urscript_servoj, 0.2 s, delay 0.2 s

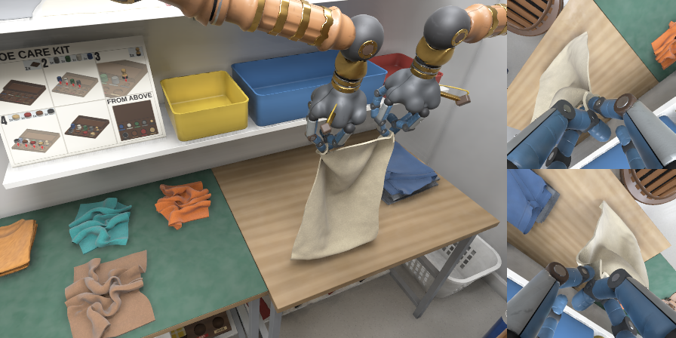R joints 48 65 -116 131 44 -89 0, 476 -101 448, 19 0 -98, 0 100 0, 2, tips 0 -7 176, -21 0 142, -1 14 177, -72 0 179. L joints 40 80 -122 131 49 -75 11, 477 101 447, 19 -1 -98, 1 100 -1, 1, tips 0 7 176, -21 0 142, 0 -14 177, -72 0 179. Torso joints 785. Base. Camera -87 507 920, 72 -27 -64, -35 -94 1
servoj([0.8374, 1.1405, -2.0178, 2.2869, 0.7613, -1.5450, -0.0053]) # right
rq_move(252) # right
set_thumb([0.000, -0.007, 0.176]) # right
set_index([-0.021, 0.000, 0.142]) # right
set_middle([-0.001, 0.014, 0.177]) # right
set_ring([-0.072, 0.000, 0.179]) # right
servoj([0.6924, 1.4034, -2.1373, 2.2851, 0.8510, -1.3042, 0.1995]) # left
rq_move(253) # left
set_thumb([0.000, 0.007, 0.176]) # left
set_index([-0.021, 0.000, 0.142]) # left
set_middle([0.000, -0.014, 0.177]) # left
set_ring([-0.072, 0.000, 0.179]) # left
set_torso([0.785])
set_base([0.000, 0.000, 0.0000])

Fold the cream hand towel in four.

servoj([0.8363, 1.1525, -1.9927, 2.3363, 0.8259, -1.5850, 0.0192]) # right
rq_move(255) # right
set_thumb([0.000, 0.005, 0.168]) # right
set_index([-0.020, 0.000, 0.142]) # right
set_middle([0.000, 0.000, 0.170]) # right
servoj([0.6949, 1.4204, -2.1093, 2.3307, 0.9183, -1.3345, 0.2077]) # left
rq_move(255) # left
set_thumb([0.000, -0.005, 0.169]) # left
set_middle([0.000, -0.002, 0.170]) # left
set_base([0.000, 0.000, 0.0002])
